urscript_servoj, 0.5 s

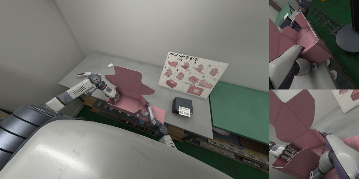R joints -10 11 -36 91 122 -19 -39, 371 95 895, 0 99 -14, 100 0 5, 96, tips 1 -16 118, 21 131 107, 4 130 108, -13 131 105, -32 129 77. L joints -2 51 -13 101 82 -76 -81, 376 319 878, 3 6 -100, 1 100 6, 5, tips 16 -48 124, 20 -69 124, 5 -68 124, -12 -68 121, -28 -90 109. Torso joints 832. Base. Head 21 56. Camera 109 21 1532, 53 20 -82, 35 -94 0
servoj([-0.1803, 0.1946, -0.6254, 1.5802, 2.1288, -0.3260, -0.6748]) # right
rq_move(0) # right
set_thumb([0.001, -0.016, 0.118]) # right
set_index([0.021, 0.131, 0.107]) # right
set_middle([0.004, 0.130, 0.108]) # right
set_ring([-0.013, 0.131, 0.105]) # right
set_little([-0.032, 0.129, 0.077]) # right
servoj([-0.0314, 0.8979, -0.2229, 1.7555, 1.4377, -1.3308, -1.4076]) # left
rq_move(241) # left
set_thumb([0.016, -0.048, 0.124]) # left
set_index([0.020, -0.069, 0.124]) # left
set_middle([0.005, -0.068, 0.124]) # left
set_ring([-0.012, -0.068, 0.121]) # left
set_little([-0.028, -0.090, 0.109]) # left
set_torso([0.832])
set_base([0.000, 0.000, 0.0000])
set_head([0.3590, 0.9710])

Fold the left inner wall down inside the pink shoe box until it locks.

servoj([-0.2048, 0.2295, -0.5691, 1.5902, 2.1777, -0.3721, -0.6275]) # right
set_thumb([0.015, -0.033, 0.109]) # right
set_index([0.021, 0.129, 0.108]) # right
set_middle([0.004, 0.123, 0.115]) # right
set_ring([-0.013, 0.120, 0.114]) # right
set_little([-0.028, 0.118, 0.092]) # right
servoj([-0.0099, 0.8739, -0.2414, 1.7001, 1.4519, -1.3439, -1.4243]) # left
rq_move(255) # left
set_thumb([0.018, -0.071, 0.114]) # left
set_index([0.020, -0.068, 0.124]) # left
set_middle([0.005, -0.064, 0.123]) # left
set_ring([-0.012, -0.069, 0.121]) # left
set_little([-0.027, -0.090, 0.109]) # left
set_torso([0.830])
